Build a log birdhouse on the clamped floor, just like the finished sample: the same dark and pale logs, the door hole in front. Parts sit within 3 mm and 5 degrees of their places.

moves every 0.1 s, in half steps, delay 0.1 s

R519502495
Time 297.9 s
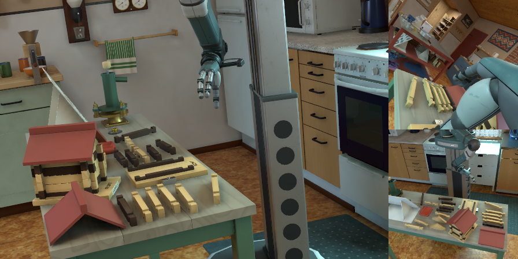C514 R502587685492588453473452416096t515488623i521606624m504606625e497491675

hold
Ri501500500
Ri502500500m501500500
Rm502500500
Rm502500500
hold
Ri501500500
hold
Rt500501500i500499500m500499500
R515506481504500499500t500511501i500485501m500488500
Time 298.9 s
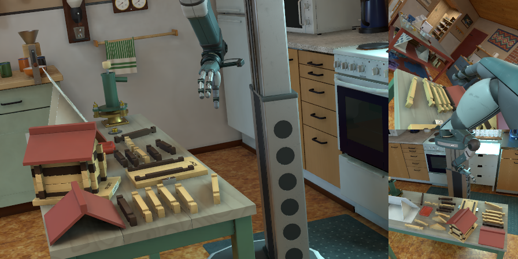C514 R502587685492588453473453416096t515488623i524605624m506606625e497491675

R507514454510500497500t500513501i500485501
R492518428518504497500t500514501i500487500m500488500
R474514414524508494500t500513500i500489500m500488500
R451502414527516492500t500513500i500488500m500488500
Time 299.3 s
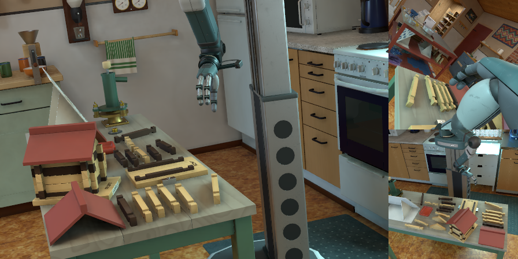C514 R498590675493592461471461413073t515503624i524589625m506593625e495477673

R428488424527522489500t500512500i500488500m500488500
R411472445525526490500t500511500i500488500m500488500
R405460465524528492500t500510500i500488500m500488500
R403452486523530490500t500509500i500495500m500488500
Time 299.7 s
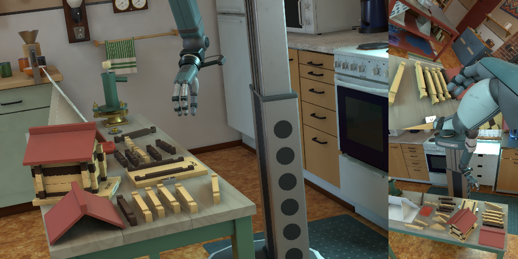C514 R479587662496598479455480413043t515517625i524573626m506577625e481454677

R404448504520530490500t500508500i500496500m500495500
R406442520518530491500t500503500m500496500
R412440533517528489500t500500499
R419438545515530491500t500504499i500497499m500496499
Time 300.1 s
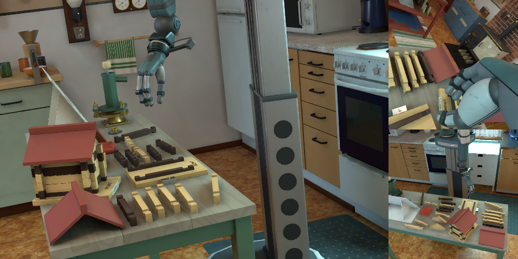C514 R457575665502600493436496423028t515525625i524568626m506569626e470434691

R425438556514530489500t500501500i500499500m500499500
R432438566514528489500t500504500i500498500m500498500
R438436573513528490500t500507499i500497500m500497499
R447436582511528489500t500499500i500501500m500501500
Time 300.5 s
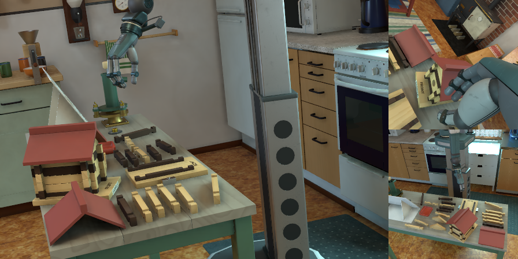C514 R440562679510599501422509438023t515528624i524566625m506566625e464417707

R453436587511530489500
R463440589510528487500t500496501
R472444588509526488500
R480454576508522491500
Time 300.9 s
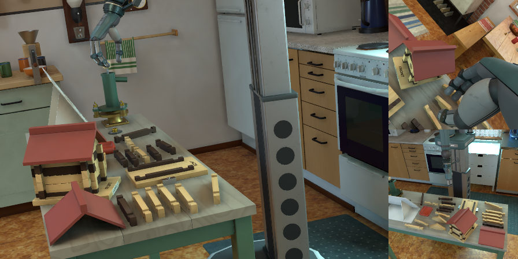C514 R430548698520598505412520457026t515526624i524567625m506567625e466404724

R489466557505516494500
R496482534505510496500
R500494513
hold
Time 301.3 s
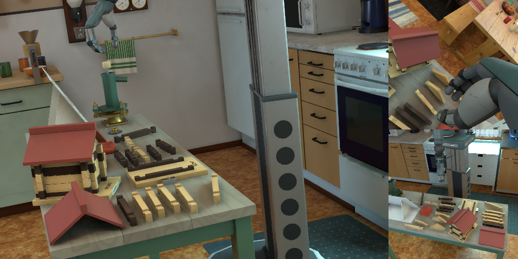C514 R428542708525597505409525467026t515526624i524567625m506567625e468399731

hold
hold
hold
R506502495
R509502493
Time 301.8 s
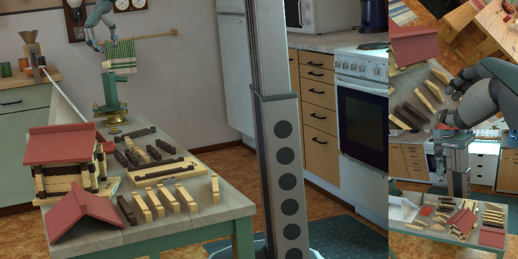C514 R428542709525597505409525466026t515526624i524567625m506567625e468399731

R511504491500500500500
hold
R505502494
hold
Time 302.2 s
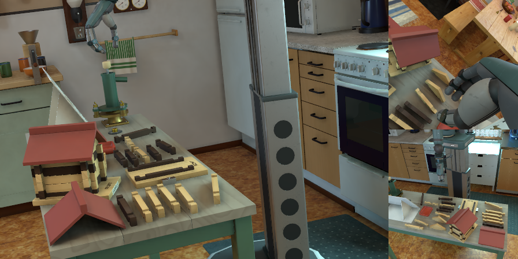C514 R428542708525597505409526466026t515526624i524567625m506567625e468400730

hold
R506502495
R506506495e490516497
R506516495e490524497
R506524495e490532497
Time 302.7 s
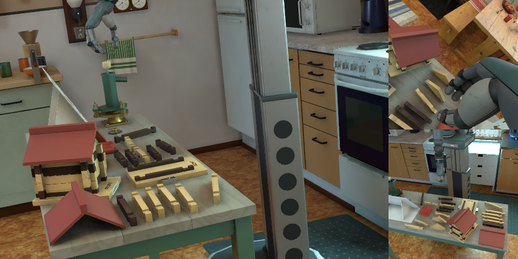C514 R428544708525597505409526466026t515526624i524567625m506567625e468401730

R505532496e490540497
R505538496e490548497
R505546494e489554496
R505552494e485558494
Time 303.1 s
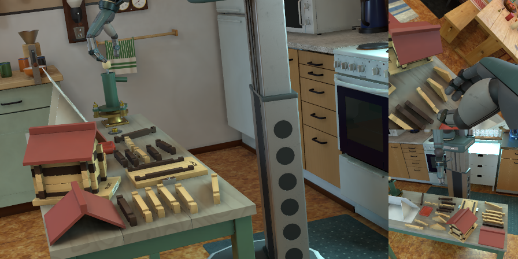C514 R428551708525597505409526466026t515526624i524567625m506567625e467409730

R506554495e484560492
R505550496e485556494
R505542496e490550497
R506540495e493548498
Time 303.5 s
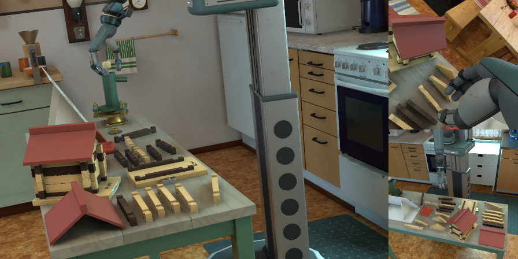C514 R428562708525597505409526466026t515526624i524567625m506567625e466419730

R506542495e492550496
R506544495e489552496
R504542495e490550497
R504540495e493548498
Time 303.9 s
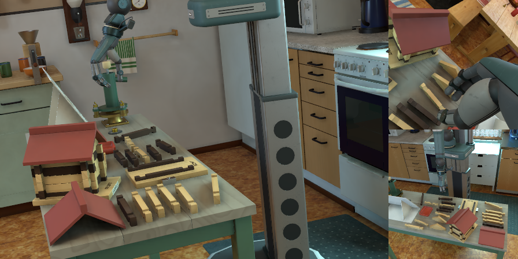C514 R428571708525597505409526466026t515526624i524567625m506567625e466428730

R505542496e492550496
R506542495e492550496
R506542495e492550496
R505544496e490550497
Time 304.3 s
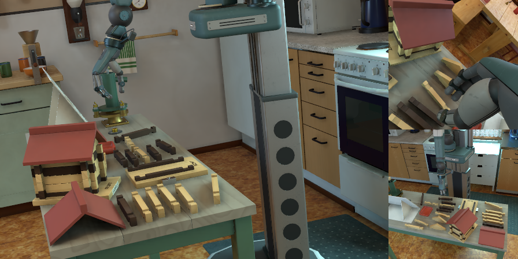C514 R428579708525597505409526466026t515526624i524567625m506567625e467437730

R505544496e490552497
R504544495e492552496
R505542494e493550498
R506544495e492552496
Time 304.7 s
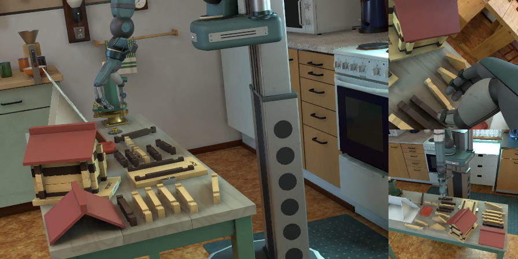C514 R428589708525597505409526466026t515526624i524567625m506567625e466446730

R505546496e490552497
R505546496e489552496
R505540496e492548496
R506540495e492548496
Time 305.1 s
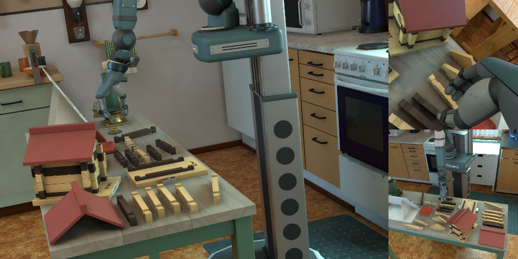C514 R428598708525597505409526466026t515526624i524567625m506567625e466455730

R506540495e492548496
R504540495e492548496
R504540495e492548496
R505542496e492548496
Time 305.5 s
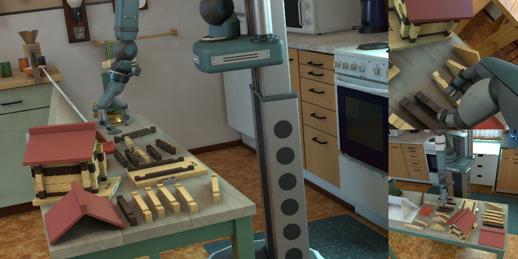C514 R428606708525597505409526466026t515526624i524567625m506567625e466463730

R505542496e492550496
R505542496e493550498
R505540496e496548498
R505536496e499544498
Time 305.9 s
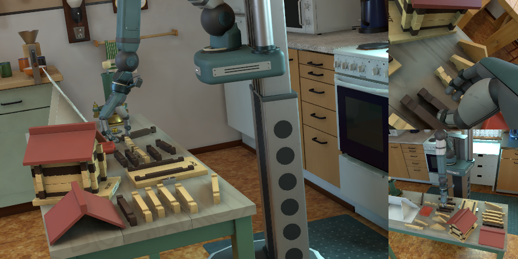C514 R428615708525597505409525466026t515526624i524567625m506567625e467472730

R504528495e500538500
R505520496e496530498
R506512495e492520496
hold
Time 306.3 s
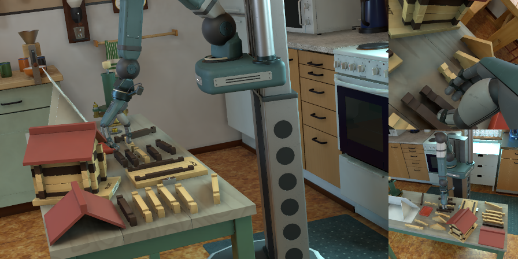C514 R428619708525597505409525466026t515526624i524567625m506567625e468477731

hold
hold
R496520495500502500500t500504500i500499500m500499500
R488536494t500508498i500497499m500497499
R491542495t500503500i500499500m500499500
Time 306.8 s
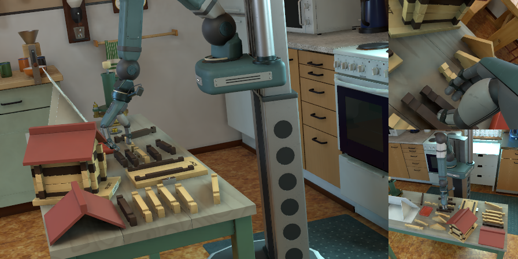C514 R427622708526597505409526467024t515528624i524567625m506567625e465480729

R498538497t500505499i500497500m500497500
R500530503501500502500t500499500i500501500m501500500
R499524511t500497500i500499500
R497518515501502502500t500496501
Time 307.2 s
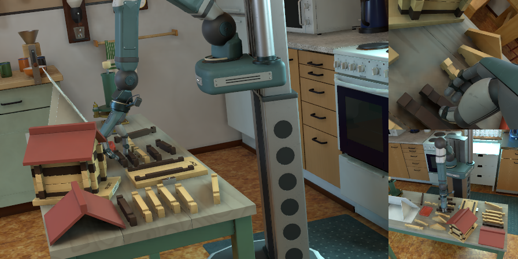C514 R426629709525597505409526467018t515532624i524565625m507565625e460485728

R496512518503502500500
R496510518503500500500m499500500
R496508518t500505500i500496500m499496500
R499504511501500502500
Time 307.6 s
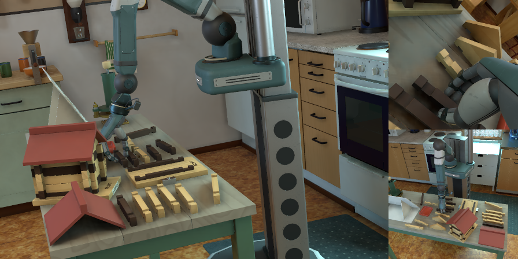C514 R424631713525596507409526468021t515529624i524564625m506565625e457487730

Rt500505500i500496500m500496500
Rt499500500m500496500
Rt500502499i500499500m501500500
Rt501506498i499498499m500499499
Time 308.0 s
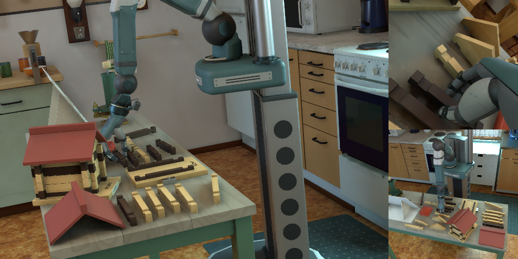C514 R424631714525597507409526468015t515531625i524561626m506561625e457487731

Rt501511497i499497499m500498499
Rt501511497i499495498m499496498
hold
Rm500495498
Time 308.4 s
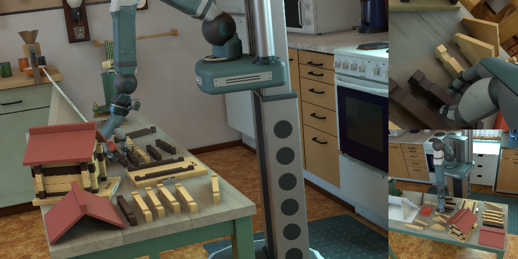C514 R424631714525597507409526468012t515534624i523561625m506562625e457487731

hold
hold
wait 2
R503502498
hold
